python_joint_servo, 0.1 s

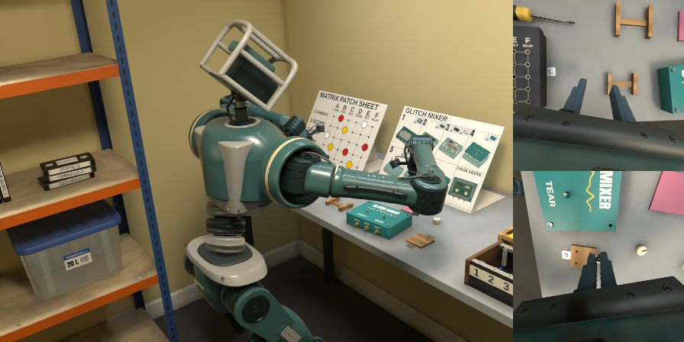R joints 75 47 -76 97 -98 93 -64, 482 -228 84, -1 2 -100, 92 38 0, 8. L joints 93 54 -99 132 -119 74 73, 425 162 114, 45 -9 -89, -18 -98 0, 40. Torso joints 372. Base. Camera -654 -1226 828, 47 80 -37, 84 -53 -9
right.servo_j([1.312, 0.822, -1.327, 1.692, -1.719, 1.631, -1.121])
right.gripper.move(0.008)
left.servo_j([1.623, 0.937, -1.737, 2.297, -2.085, 1.289, 1.270])
left.gripper.move(0.040)
torso.move(0.372)
base.move(0.000, 0.000, 0.000)

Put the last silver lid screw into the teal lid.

right.servo_j([1.328, 0.722, -1.358, 1.650, -1.736, 1.618, -1.559])
right.gripper.move(0.000)
